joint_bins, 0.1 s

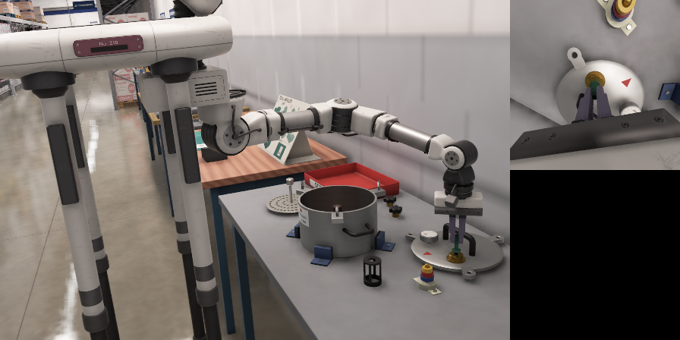R joints -12 90 102 81 88 78 -123, 761 -275 82, 0 0 -100, -81 59 0, 8. Torso joints 686. Base. Camera -26 -1242 660, 25 92 -29, 95 -29 -9

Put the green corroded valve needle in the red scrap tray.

127 133 124 130 124 132 128 0 128 128 128 128
